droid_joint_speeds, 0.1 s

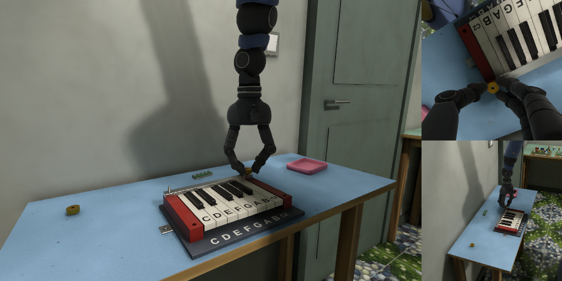R joints 142 32 124 125 16 9 143, 330 -728 867, -1 0 -100, 93 -36 -1, 15, tips 0 -20 176, 15 17 178, -15 18 178. Torso joints 665. Base. Camera 608 -241 1047, -33 -92 -20, -94 34 -1

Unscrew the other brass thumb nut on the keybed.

[-0.15, -0.08, -0.06, 0.01, 0.20, -0.04, -1.82, 1.00, 0.000, 0.018, -0.005, 0.000, -0.016, -0.006, 0.000, -0.018, -0.006, 0.002, 0.000, 0.000, 0.00]
